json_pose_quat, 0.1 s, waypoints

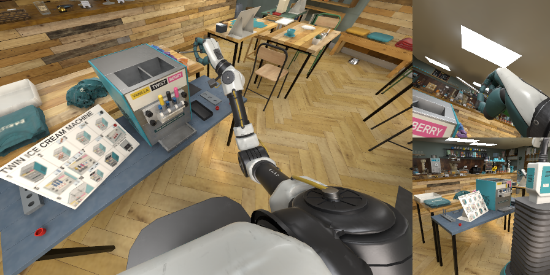R 696 -203 1202, 86 45 -25, 27 3 96, 0, tips 18 37 107, 19 52 108, 7 45 63, -10 43 56, -22 42 51. Base. Head -20 52. Camera 77 -29 1450, 56 -21 -80, -34 -94 1
{"arm": {"position": [0.696, -0.203, 1.202], "rotation": [0.288, 0.444, 0.656, 0.539], "gripper": 0.000, "thumb": [0.018, 0.037, 0.107], "index": [0.019, 0.052, 0.108], "middle": [0.007, 0.045, 0.063], "ring": [-0.010, 0.043, 0.056], "little": [-0.022, 0.042, 0.051]}, "base": [0.000, 0.000, 0.000], "head": [-0.349, 0.902]}

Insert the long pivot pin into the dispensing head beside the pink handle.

{"arm": {"position": [0.696, -0.203, 1.195], "rotation": [0.288, 0.442, 0.660, 0.535], "gripper": 0.001, "thumb": [0.019, 0.047, 0.102], "index": [0.022, 0.041, 0.100], "ring": [-0.011, 0.043, 0.056]}, "head": [-0.360, 0.901]}
